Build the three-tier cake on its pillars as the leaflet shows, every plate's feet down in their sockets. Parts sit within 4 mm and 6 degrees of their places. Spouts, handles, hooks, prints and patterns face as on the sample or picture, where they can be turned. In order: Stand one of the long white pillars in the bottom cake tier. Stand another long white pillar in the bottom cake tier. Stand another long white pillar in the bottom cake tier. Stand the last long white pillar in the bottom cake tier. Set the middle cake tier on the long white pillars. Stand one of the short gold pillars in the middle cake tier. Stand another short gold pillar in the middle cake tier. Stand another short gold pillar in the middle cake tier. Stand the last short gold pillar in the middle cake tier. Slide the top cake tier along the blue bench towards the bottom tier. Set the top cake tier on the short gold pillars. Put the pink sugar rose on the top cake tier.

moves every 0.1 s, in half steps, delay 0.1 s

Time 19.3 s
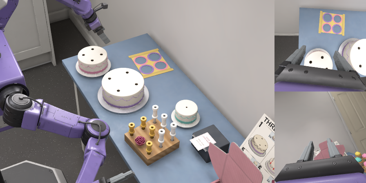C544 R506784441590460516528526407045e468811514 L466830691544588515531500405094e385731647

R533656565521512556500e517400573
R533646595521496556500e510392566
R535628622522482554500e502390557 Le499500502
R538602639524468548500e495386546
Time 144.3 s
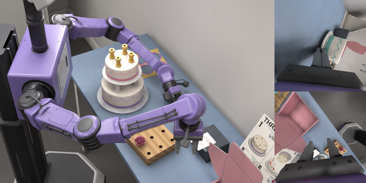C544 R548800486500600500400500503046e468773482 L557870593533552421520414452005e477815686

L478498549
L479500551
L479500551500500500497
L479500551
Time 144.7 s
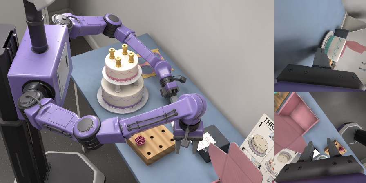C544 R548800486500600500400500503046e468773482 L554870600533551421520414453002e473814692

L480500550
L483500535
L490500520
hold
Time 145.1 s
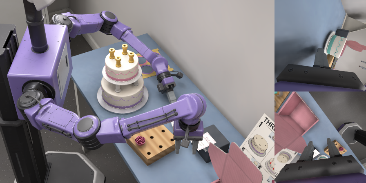C544 R548800486500600500400500503046e468773482 L551870608533552421520414452000e468813697

hold
hold
L504500491500500500514
L509500479
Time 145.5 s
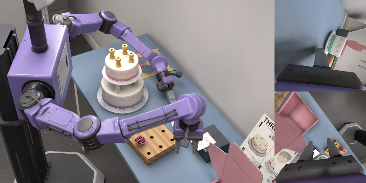C544 R548801486500600500400500503046e468773482 L550870609533551421520414453000e467813698

L515498464
L520498457
L519498459500498500500
L517500465
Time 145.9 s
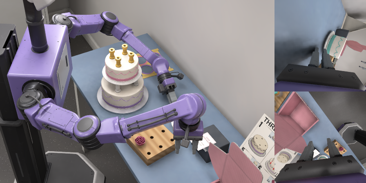C544 R548800486500600500400500503046e468773482 L552870605533551421520414453014e470814695

L511502473
L510502480
L509502482
L508502483
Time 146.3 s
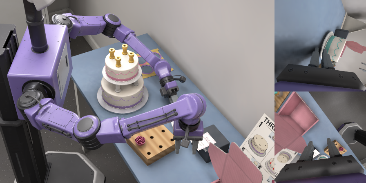C544 R548800486500600500400500503046e468773482 L554870600533551421520414453014e473814691

L506502485
L505502486
hold
hold
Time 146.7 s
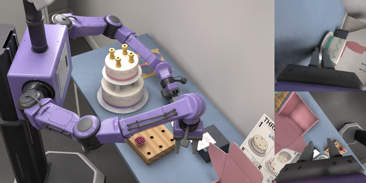C544 R547800486500600500400500503046e468773482 L555870597534551421520414453014e474814689

hold
hold
L501500498500500500496
hold
L501500498500500500497
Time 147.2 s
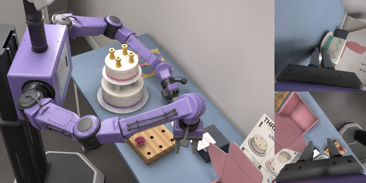C544 R547800486500600500400500503046e468773482 L555870597534552421520414453010e474814689

hold
L498498499500500500497
hold
hold
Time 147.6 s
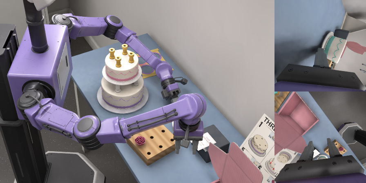C544 R548800486500600500400500504046e468773482 L556870597534552421520414453000e475814689

hold
hold
hold
L497492508
L495484514
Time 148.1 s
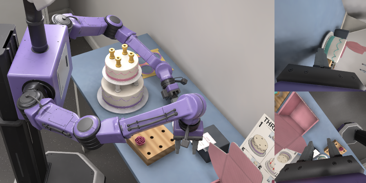C544 R548800486500600500400500503046e468773482 L556870596534552421520414453000e475814689

L495474514
L496464509
L498446503
L500430500
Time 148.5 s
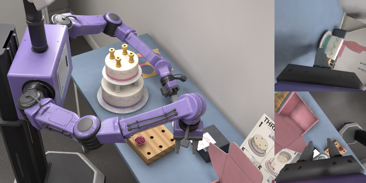C544 R548800486500600500400500503046e468773482 L555866598534552421520414453000e474812691

L501428496
L502440494500500500540
L504466491500500500540
L504488488500500500540
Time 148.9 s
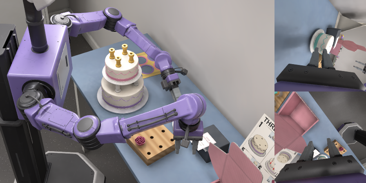C544 R547800486500600500400500503046e468773482 L555856598534552421520414453030e474806693

L503500490500500500540
L502502494500500500530
hold
L500500500
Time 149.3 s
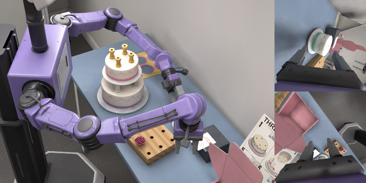C544 R548800486500600500400500503046e468773482 L556855596534552421520414453085e475805693

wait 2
B500500504
B500500516
B500500534
R501498506 L501500506 B500500552
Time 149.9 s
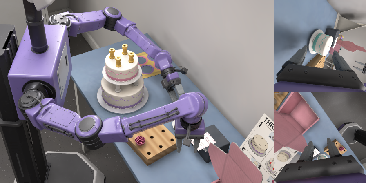C544 R550801489500600500400500501046e470773483 L555855600536552422522414453085e474806694

R503498510 B500500564
L500500507 B500500570
L498500503 B500500570
B500500564
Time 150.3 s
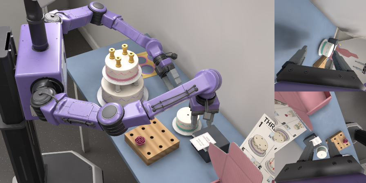C544 R566800519500600500401500483046e486773497 L551855629549552430530414458085e455806705

B500500553
R500500497 B500500538
L501500496 B500500520
R499500494
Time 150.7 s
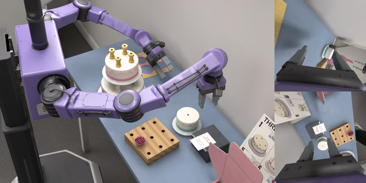C544 R574800543500600500405500469046e500773512 L543855650558551437535414462085e436806712

R499500492 L502498494
hold
hold
hold
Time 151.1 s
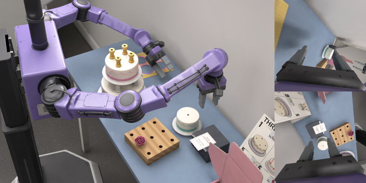C544 R574800542500600500405500469046e500773512 L543855649559552438535414462085e435806713

hold
hold
R495508504500506500497 L500486497
R490520510500512500497 L502470494500504497500
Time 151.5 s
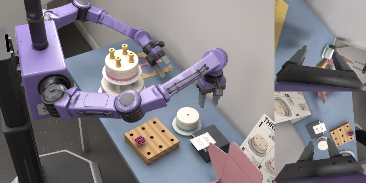C544 R574800543500600500405500469046e500773512 L544855649559552437535414462085e435805713

R477540520500524500500 L507450478502512491500
R468560529500534500500 L513440462504520485500
R459576537500542500500 L516436452504526481500
R456584542502546501500 L517440450503528480500
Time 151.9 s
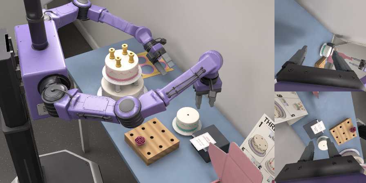C544 R570807546500600500402500482043e500777509 L545848646557550434529413459085e436804712

R453586545502548501500 L511454458502522484500
R452586544502550501500 L509468472501516488500
R452586544500550500500 L505480484
R452588544500550500500
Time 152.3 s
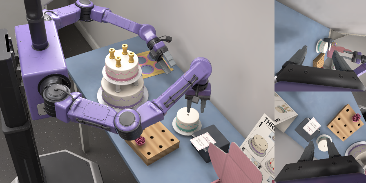C544 R563820553500600500400500508043e499787504 L547841640553546428516412455085e440804710

R455596543500548500500
R458604539502546501500
R467606530502536501500
R478602519502524501500e488568503
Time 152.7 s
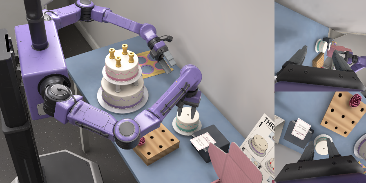C544 R556836559500600500406500534043e497798503 L547840639552546428515412455085e441804709

R487582510e489550502
R495558504e492534501
R498532503e494518501
R499516502
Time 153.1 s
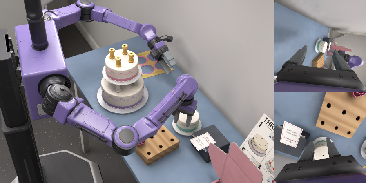C544 R554849561500600500409500541043e495807503 L547840639552546428515412455085e441804709

hold
hold
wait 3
R501512498
R503526500500498500500
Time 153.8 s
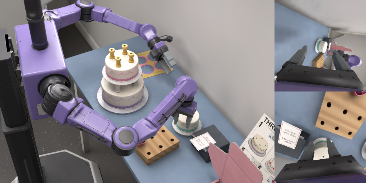C544 R554850561500600500409500541043e495808503 L547840639552546428515412455085e441804709

R503548500500496500500
R503562500500494500500
R501570498
R501570498
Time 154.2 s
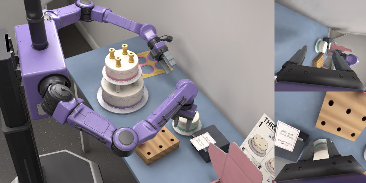C544 R554856561500600500408500539043e494810503 L547840639552546428515412455085e441804709

R500568500
R500564500
R499554502
R500542500
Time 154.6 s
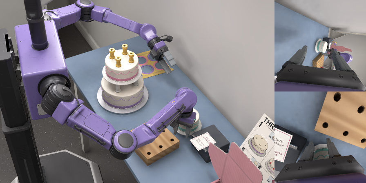C544 R555867561500600500408500538043e493815504 L547840639552546428515412455085e441804709

R502526504
R503512510
R505504516
R506500522500498500500
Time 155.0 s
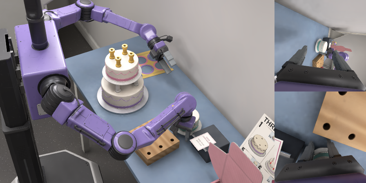C544 R555872562500600500408500538043e493817505 L547840639552546428515412455085e441804709

R511500526500492500500
R515500529500482500500
R523500535500470500500
R530498540500460500500
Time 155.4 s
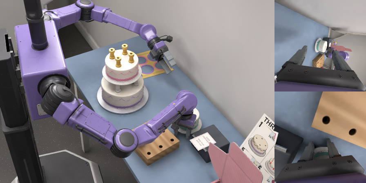C544 R556872565500600500406499535043e494817509 L547840639552546428515412455085e441804709

R530500540500458500500
R527498538501462498500
R520498533501466498500
R519498532501468498500
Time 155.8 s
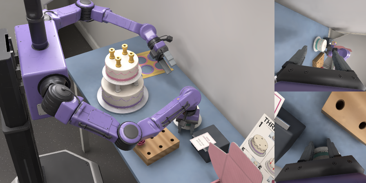C544 R561872571499600500401499515043e498815516 L547840639552546428515412455085e441804709

R517500530501468498500
R516500532500468500500
R513500532500468500500
R512498534500468500500
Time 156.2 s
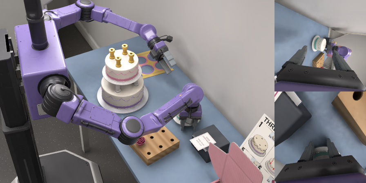C544 R564872576500600500400500497043e499814522 L547840639552546428515412455085e441804709

R510498533500468500500
R509498534501468498500
R507498533501468498500
R505500536501470498500
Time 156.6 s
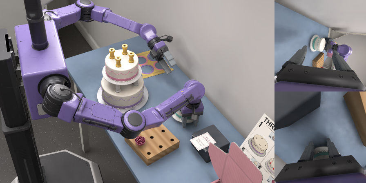C544 R566872581500600500402500480043e501812528 L547840639552546428515412455085e441804709

R497500543500474500500
R489500552500480500500
R481500556
R477498557
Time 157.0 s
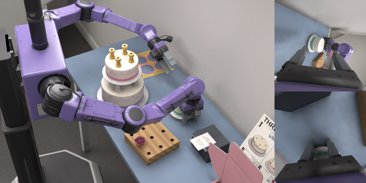C544 R566872587500600500406500465043e502811533 L547840639552546428515412455085e441804709

R474498558e496510532
R472498557
R471500558
R472500557
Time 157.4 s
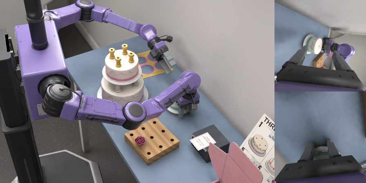C544 R562872596500600500407500463043e501812538 L547840639552546428515412455085e441804709

R477500547
R481500536
R487498523
R490500517
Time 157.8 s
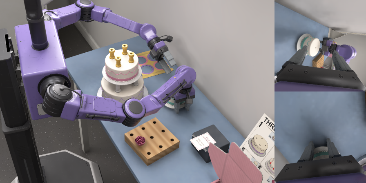C544 R558872604500600500407500463043e501812543 L547840639552546428515412455085e441804709

R494500511
hold
hold
hold
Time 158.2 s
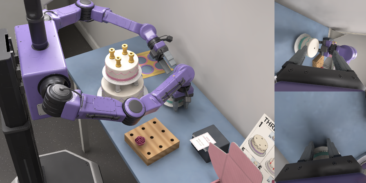C544 R557872606500600500407500463043e501812544 L547840639552546428515412455085e441804709

R502496494
R504492488
R508480483
R508468483
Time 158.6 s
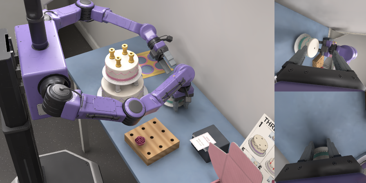C544 R557872605500600500407500463043e501812544 L547840639552545428515412455085e441804709

R504456488
R502448494
R501426498500498500500
R500410500501496498540
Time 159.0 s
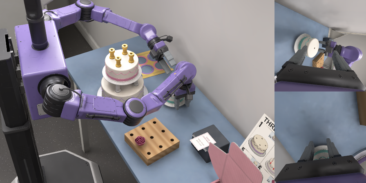C544 R558865604500600500407500463043e502810541 L547840639552545428515412455085e441804709

R500412503508488493540
R500430503514480488540
R502456504522472484500
R502474504527468481500
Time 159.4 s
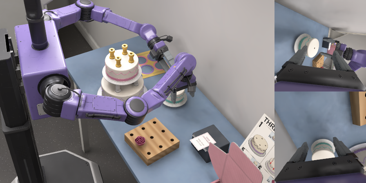C544 R558852604504600505410506457084e503805537 L547840639552545428515412455085e441804709

R501486506529466479500
R502490507529464479500
R501490508528464476500
R501490508530464477500
